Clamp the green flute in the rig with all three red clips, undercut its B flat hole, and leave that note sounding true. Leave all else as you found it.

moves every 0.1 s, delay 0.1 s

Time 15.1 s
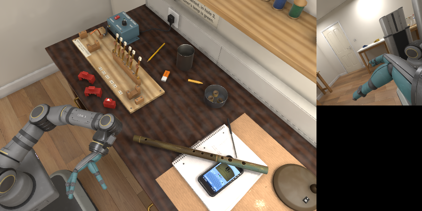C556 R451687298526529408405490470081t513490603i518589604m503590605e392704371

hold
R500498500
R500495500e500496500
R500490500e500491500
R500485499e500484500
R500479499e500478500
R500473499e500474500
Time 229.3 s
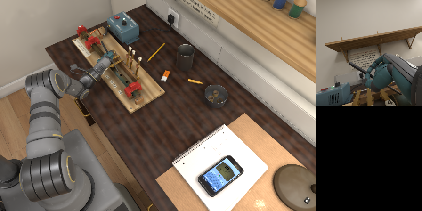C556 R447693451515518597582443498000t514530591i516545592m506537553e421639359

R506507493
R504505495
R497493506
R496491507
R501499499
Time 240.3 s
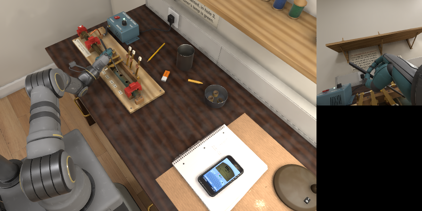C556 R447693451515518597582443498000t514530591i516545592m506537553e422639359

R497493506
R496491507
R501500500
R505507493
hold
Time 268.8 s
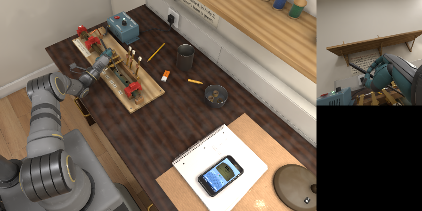C556 R446692452517512598579439494000t514530591i516545592m506537553e421644359

R506507493
hold
hold
hold
hold
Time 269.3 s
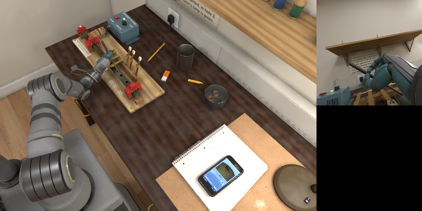C556 R447694451517512598579439494000t514530591i516545592m506537553e421644359

R501499500499504499500
R500497501499507498500
R499494501500511498500
R499490500503512499500
R499487500505512501500
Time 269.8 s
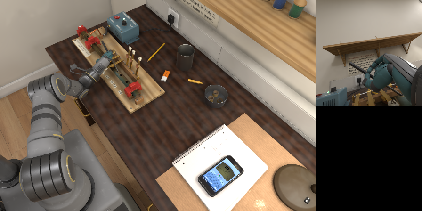C556 R447693451526512596577437487000t515530591i516545592m506537553e421646358

R500484500506512503500
R499483502506509504500
R498481503506505504500
R497480505506502504500
R497479505506501504500
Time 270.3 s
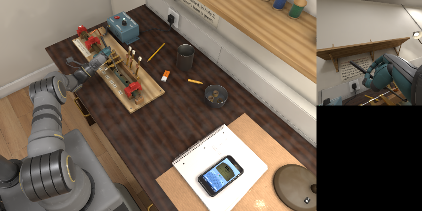C556 R447686452536506593577442474000t515530591i516545592m506537553e421647358

R497481504505500504500
R498483503504500503500
R499488502
hold
hold
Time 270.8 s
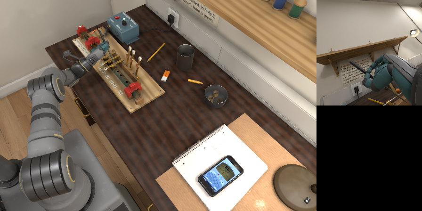C556 R446681453536503593579446471000t515530591i516545592m506537553e420644358

R500498500
hold
hold
hold
R503489496499500501500
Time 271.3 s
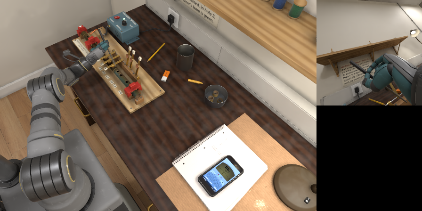C556 R446680453536503593579446471000t515530591i516545592m506537553e420644358

R506480491497500502500
R517474476493500504500
R529476460490500506500e504426486
R541481448487500508500
R549487442486500509500
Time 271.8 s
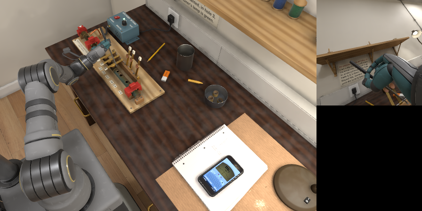C556 R452674445535512593582448476000t515530591i516545592m506537553e421625356

R554493442485500509500
R557497443485501509500
R559502444485501509500
R559505446485501509500
R560507448485501508500
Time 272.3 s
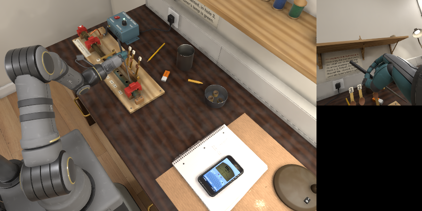C556 R472673424532533589587453486000t515530591i516545592m506537553e430604347

R561509450485501508500
R561511451485501508500
R562514452485500509500e525482483
R562515453485500509500
R563517455485500509500
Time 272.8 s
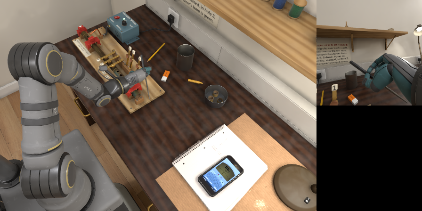C556 R497679405527554579592462495000t515530591i516545592m506537553e440596340

R563518456485501509500
R564519458485501508500
R564520459485501508500
R565521460485501508500
R565523461484501508500
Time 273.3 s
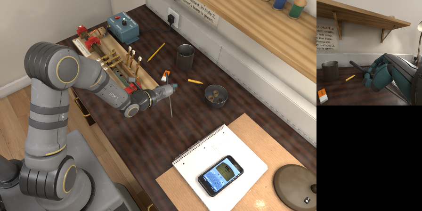C556 R520687390521571567596471501000t515530591i516545592m506537553e451594337

R566524462484501508500
R565526464484501508500t502515492
R566526466485501508500
R566528468485501508500
R566529469485501508500
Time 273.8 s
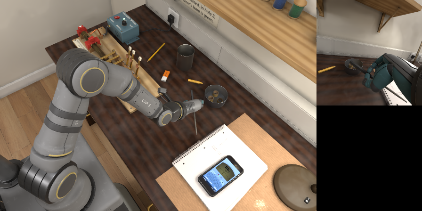C556 R542696379514583553598480504000t515530591i516545592m506537553e467600335

R566531471485501508500
R566532474485501508500
R564532477485501507500
R561531481486501507500
R552527485488501505500
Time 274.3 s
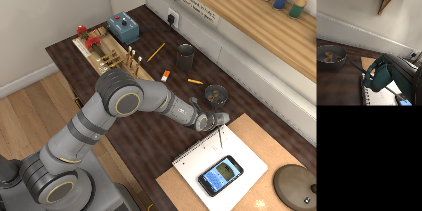C556 R565708369506593536599491506000t515530591i516545592m506537553e485612329

R542522489491501504500
R529514492
R518508495497500501500
hold
hold
